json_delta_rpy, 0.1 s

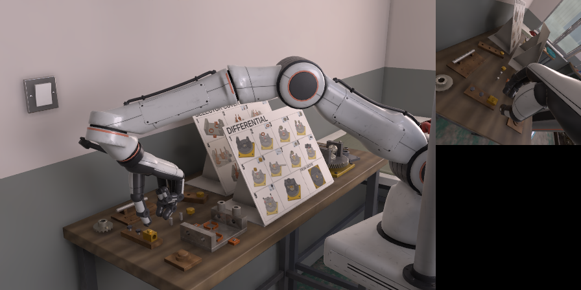R 489 467 952, 0 0 -100, 24 -97 0, 31, tips 21 40 177, 34 93 178, 9 92 178, -14 57 94, -31 55 85. Base. Camera -458 970 1457, 77 -57 -29, -60 -80 -2

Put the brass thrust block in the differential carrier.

{"arm": {"position": {"x": 4.7, "y": 1.3, "z": -4.8}}}
